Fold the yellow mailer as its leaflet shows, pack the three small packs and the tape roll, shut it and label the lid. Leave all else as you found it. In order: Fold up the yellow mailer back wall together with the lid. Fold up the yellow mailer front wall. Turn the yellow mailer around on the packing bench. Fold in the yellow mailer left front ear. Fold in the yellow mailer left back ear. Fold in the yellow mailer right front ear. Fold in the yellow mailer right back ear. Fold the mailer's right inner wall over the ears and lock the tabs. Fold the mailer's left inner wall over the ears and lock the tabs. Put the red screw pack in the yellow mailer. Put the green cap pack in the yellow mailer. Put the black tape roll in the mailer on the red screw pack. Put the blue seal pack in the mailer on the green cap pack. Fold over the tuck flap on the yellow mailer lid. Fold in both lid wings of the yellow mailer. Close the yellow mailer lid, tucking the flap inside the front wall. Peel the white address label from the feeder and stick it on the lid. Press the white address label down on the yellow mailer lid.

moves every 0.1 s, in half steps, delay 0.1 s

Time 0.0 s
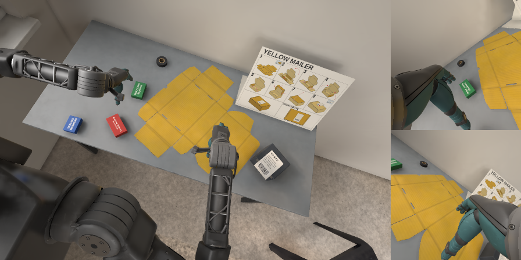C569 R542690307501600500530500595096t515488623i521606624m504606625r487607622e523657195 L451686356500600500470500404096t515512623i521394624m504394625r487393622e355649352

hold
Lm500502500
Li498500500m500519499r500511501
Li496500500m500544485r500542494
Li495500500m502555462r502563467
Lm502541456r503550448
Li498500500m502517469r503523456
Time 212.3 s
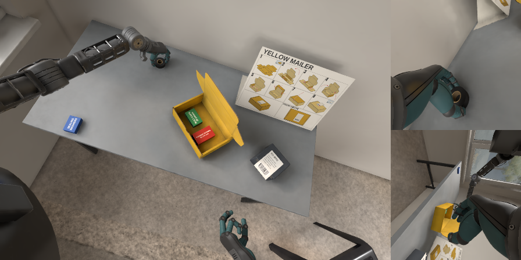C569 R557679236539546580410501544035t515522624i524572625m506572625r490540566e486676150 L483721422503600502414503449048t515487624i524425625m506423625r490460564e394664350

L499462501t502482498i499510499m500510498r500500497
L499440501t501482498m500510498r500500497
L501432501
L501452501r500499497
L500482500
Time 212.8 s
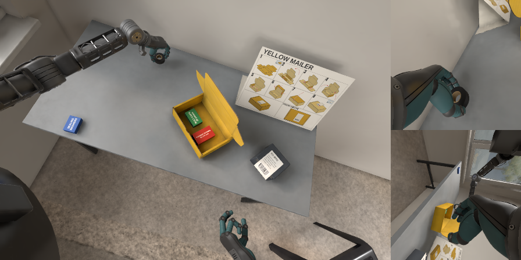C569 R557679236539546580410501544035t515522624i524572625m506572625r490540566e486676150 L483709422503600502414504449046t515487624i524426625m506425625r490460560e391662353

hold
Lr500499497
hold
hold
L524496459
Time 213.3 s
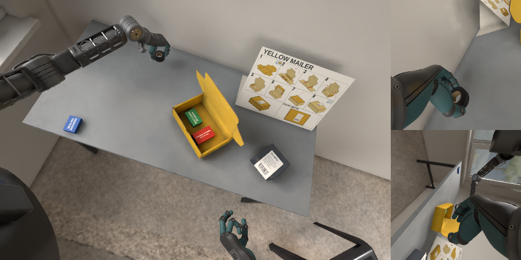C569 R557679236539546580410501544035t515522624i524572625m506572625r490540566e486676150 L482708422503600502414504449046t515487624i524426625m506425625r490458556e391662353

L545492419
L557486394
L553480396
L551476398
L550476399
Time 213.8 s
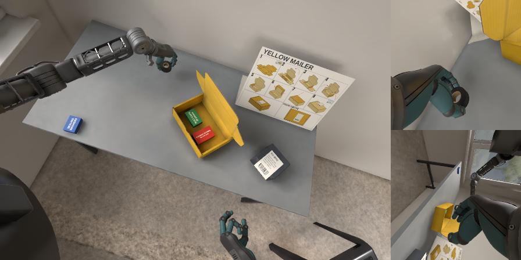C569 R557679236539546579410501544035t515522624i524572625m506572625r490540566e486676150 L494705400503600502414504449046t515487624i524426625m506425625r490458556e392669347

L553476399
L553478399t502482497r500499500
L554480397
L554484397
L555488399e543504471
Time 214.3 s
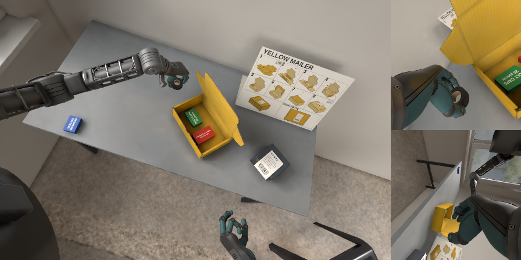C569 R557679236539546579410501544035t515522624i524572625m506572625r490540566e486676150 L508700374503600502414504449046t516486624i524426625m506425625r490457556e400672340

L555492399e545502469
L557496400e550498467
L558500399e550488475
L558506401e551486474
L560512403e555490461
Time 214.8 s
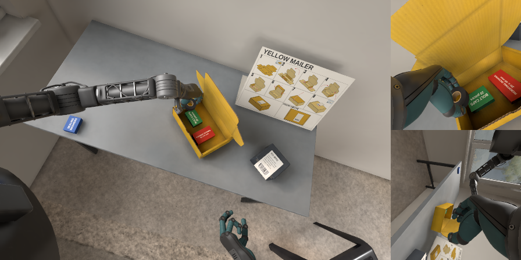C569 R557679236539546579410501544035t515522624i524572625m506572625r490540566e486676150 L523699348503600502414504449045t516486624i524426626m506425625r490457556e413670333

L561520404e557492447
L560526408e554490444
L543546433e538496453
L524564462e517506467
L508562486
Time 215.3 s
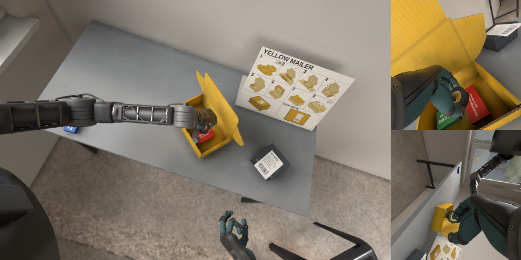C569 R557679236539546579410501544035t515522624i524572625m506572625r490540566e486676150 L537707327503600502414503449045t516486624i524426626m506425625r490457556e424669321

L501544496
L501520501
L501506501
hold
hold
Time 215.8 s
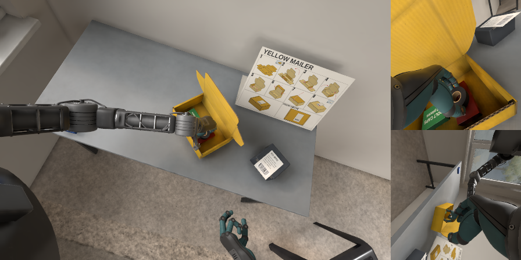C569 R557679236539546580410501544035t515522624i524572625m506572625r490540566e486676150 L538715326503600502414504449045t516486624i524426626m506425625r490457556e424670319

hold
hold
Le501508484
Le502518466
Le501522455
Le501518455
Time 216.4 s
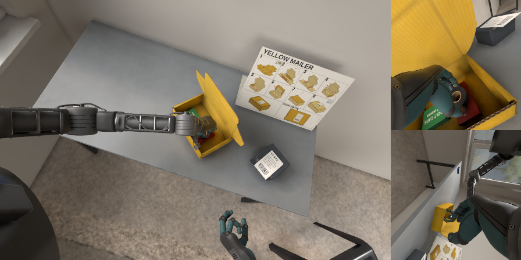C569 R557679236539546579410501544035t515522624i524572625m506572625r490540566e486676150 L538715325503600502414504449045t516486624i524426626m506425625r490457556e424673313

Le504514455
L500500500500498500500
L500500500
hold
hold
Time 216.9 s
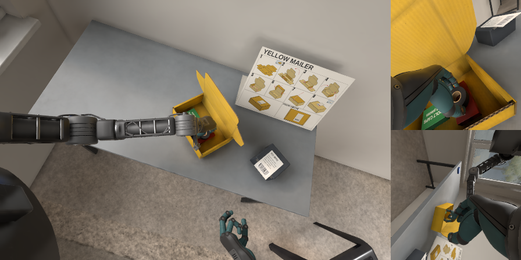C569 R557679236539546580410501544035t515522624i524572625m506572625r490540566e486676150 L538715325503600502415504448045t516486624i524426626m506425625r490457556e425675308

hold
L500504500t500484498m500508498
L500508500t500493499i499504499m500504499
Lt500501500i500499500m500499500e499498510
L499500499t500502500i500497500m500497500
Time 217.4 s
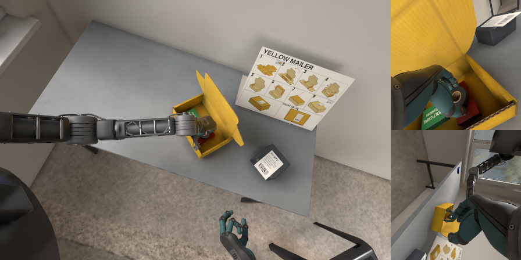C569 R557679236539546580410501544035t515522624i524572625m506572625r490540566e486676150 L538715325503600502414504448048t515488624i524426625m506425625r490457556e424675308

L497486500t500504500i500495500m500495500e497494524
L496470499t500511500i500484500m500486500r500501503e497490533
L497446500t500513500i500483500m500484500r500501505e500480544
L493430502500502500500t500507500i500488500m500489500r500501505e498476552
L462436509500506500500i500497500r500501505e471492563
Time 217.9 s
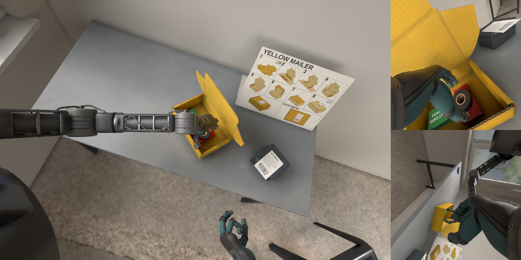C569 R557679236539546580410501544035t515522624i524572625m506572625r490540566e486676150 L537705325504600502414504449078t515500624i524407626m507408625r490458560e424671317

L424454517500510500500r500501505e437516565
L397474520499512501500r500501504e415520574
L392484520499514501500t500499500e407516572
L393496521499516501500
L395506520499518501500
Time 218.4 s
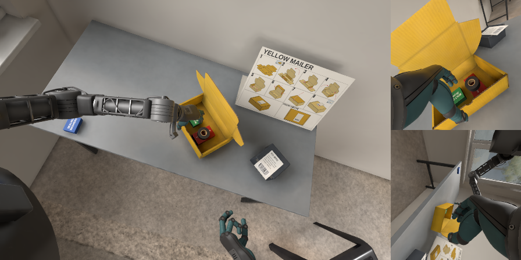C569 R557679236539546580410501544035t515522624i524572625m506572625r490540566e486676150 L513698330504600502409504458077t515499624i524408626m507407625r490460566e403675335

L395516517499518501500
L395518517500518500500
L396522515500518500500
L397524514500518500500
L397526511499518501500
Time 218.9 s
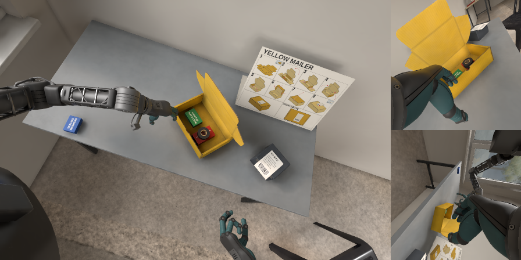C569 R557679236539546580410501544035t515522624i524572625m506572625r490540566e486676150 L486703333504600501404504474076t515499624i524408626m507407625r490460566e374677342

L396526510499518501500
L396524507500518500500e384450526
L396524507500518500500
L395522504500518500500
L395522504499518501500
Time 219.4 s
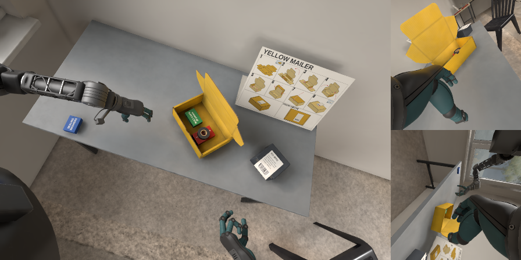C569 R557679236539546580410501544035t515522624i524572625m506572625r490540566e486676150 L458709335504600501401504490076t515499624i524408626m507407625r490460566e343663348

L395520501499518501500
L394516503500518500500
L394512500500518500500
L394510497501518501500
L397506497500518500500
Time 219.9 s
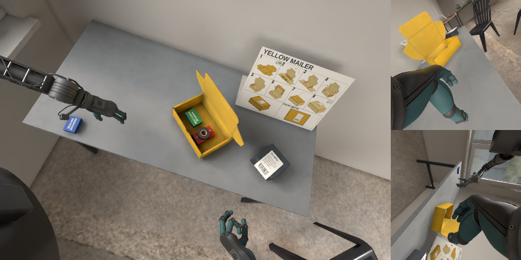C569 R557679236539546580410501544035t515522624i524572625m506572625r490540566e486676150 L431713334504600500400504507076t515499624i524408626m507407625r490460566e326626355

L396504491500518500500
L394500491499518501500
L392498490499518501500
L391496492499518501500
L398494490500516500500
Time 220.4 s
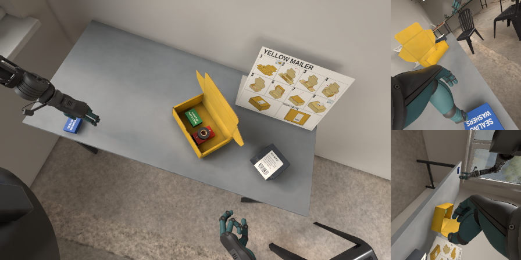C569 R557679236539546580410501544035t515522624i524572625m506572625r490540566e486676150 L403712332504600499403504523076t515499624i524408626m507407625r490460566e323596351

L433496493500510500500
hold
hold
hold
hold
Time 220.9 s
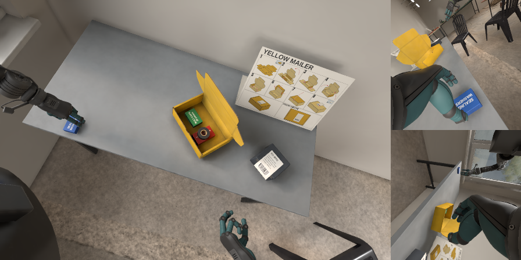C569 R557679236539546580410501544035t515522624i524572625m506572625r490540566e486676150 L395712331504600499404504527076t515499624i524408626m507407625r490460566e320592346

hold
L499502499
L497502500
hold
hold
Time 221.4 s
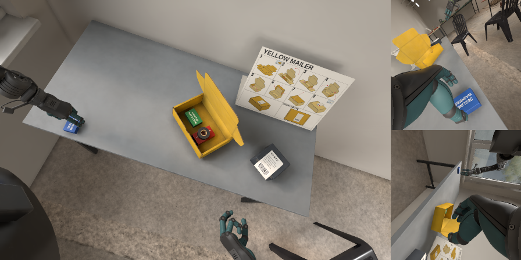C569 R557679236539546580410501544035t515522624i524572625m506572625r490540566e486676150 L395712331504600499404504527076t515499624i524408626m507407625r490460566e320592346

hold
L496522499500498500500t500494500i500504500m500506500
L490544499500494500500t500488500i500510500m500512500
L494550497t500488500i500510500m500512500
L499542499t500489500i500510500m500512500
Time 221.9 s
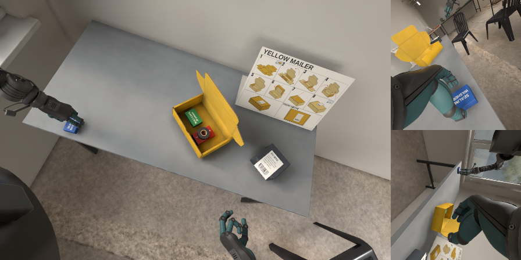C569 R557679236539546580410501544035t515522624i524572625m506572625r490540566e486676150 L393719331504600499403504524057t515489624i524416626m507418625r490460566e317599346

L500524500t500490500i500511500m500512500
L500508500t499491500i500512500m500512500
Lt499501500i500506500m500501500
Lt500494499i499501499m499502498r500500499
Lt501486498i499503499m499504498r500500497
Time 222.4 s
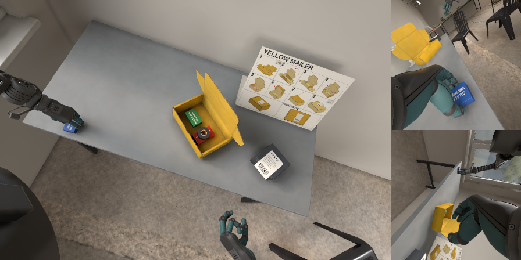C569 R557679236539546580410501544035t515522624i524572625m506572625r490540566e486676150 L394722331504600499403504524047t515486625i524425626m506424626r490460566e317603347

L499498501t502481497i499506499m500507498
L500482500t502483497i499507499m500508498r500500497
L500462500t501482497i499510498m500511498r500500497
L500442500
L500434500r500499497
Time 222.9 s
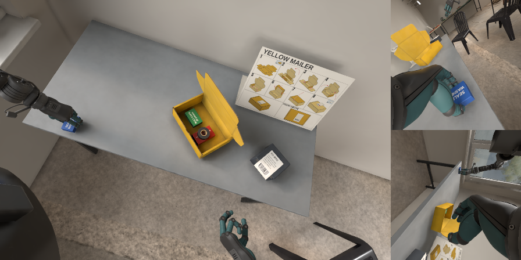C569 R557679236539546580410501544035t515522624i524572625m506572625r490540566e486676150 L393715331504600499403504524044t515484624i523424625m506425626r490459561e317595345

L500454500r500499497
L500482500
Lr500499497
hold
hold
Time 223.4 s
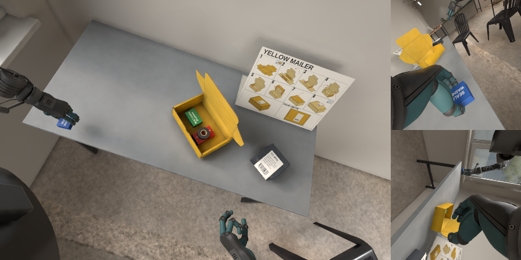C569 R557679236539546580410501544035t515522624i524572625m506572625r490540566e486676150 L393709331504600499403504524044t515484624i523425625m506425626r490458556e318589343

hold
L501498501
hold
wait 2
L546500512500494500500
L591498522500490500500
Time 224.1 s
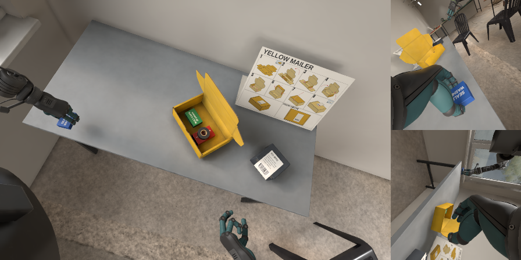C569 R557679236539546580410501544035t515522624i524572625m506572625r490540566e486676150 L394709331504600499403504524044t515484624i523425625m506425626r490458556e320590345

L616496525500486500500
L613494522500486500500e546550551
L610492520500486500500e527572539
L610490517500486500500e504616522
L600488516501486499500e477652498
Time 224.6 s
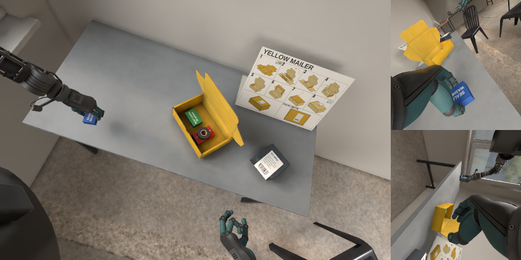C569 R557680236539546579410501544035t515522624i524572625m506572625r490540566e486676150 L422708337503600500401503513044t515484624i523425625m506425626r490458556e329607357

L581486512500488497500e471672476
L573488510501492499500e492670468
L580490508500490500500
L602486507500488500500
L613484507500484500500
